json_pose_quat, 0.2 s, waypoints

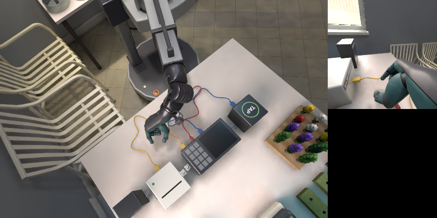R 691 -328 93, 51 -23 -83, -42 -91 -1, 16, tips 15 23 122, 15 72 123, 6 37 87, -8 31 78, -18 32 70. Base. Camera 879 -308 906, -34 8 -94, 49 86 -10
{"arm": {"position": [0.691, -0.328, 0.093], "rotation": [0.059, 0.935, -0.206, 0.284], "gripper": 0.016, "thumb": [0.015, 0.023, 0.122], "index": [0.015, 0.072, 0.123], "middle": [0.006, 0.037, 0.087], "ring": [-0.008, 0.031, 0.078], "little": [-0.018, 0.032, 0.070]}, "base": [0.000, 0.000, 0.000]}

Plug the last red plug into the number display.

{"arm": {"position": [0.674, -0.310, 0.084], "rotation": [0.081, 0.916, -0.279, 0.276], "middle": [0.006, 0.036, 0.086], "little": [-0.018, 0.033, 0.070]}}
